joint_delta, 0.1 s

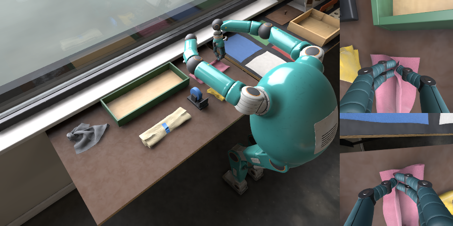R joints 108 37 -74 51 -82 99 37, 596 -129 41, -28 1 -96, -96 0 28, 0, tips 0 -6 143, 12 6 145, -12 6 145. L joints 114 36 -90 54 -68 91 39, 582 98 36, -29 -1 -96, 96 -1 -29, 0, tips 0 8 143, 12 -9 145, -12 -9 145. Torso joints 376. Base. Camera -252 902 1119, 49 -34 -80, -59 -80 -2

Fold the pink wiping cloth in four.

R503465495429500510464501t500506497i500495498m500496498 L493465499420503521456500t500495498i500503498m500505498 B500500500
